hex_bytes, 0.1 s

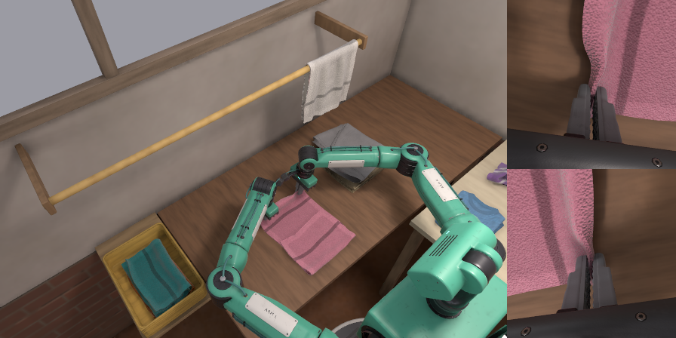R 140 1215 910, -11 99 2, -62 -8 78, 5. L -3 1216 791, 1 99 10, 63 8 -78, 4. Base. Camera 1258, -3 76 65, 100 4 0

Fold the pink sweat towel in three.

80A7C678075482E7F9F6C8108377778AA80A810F94800800800
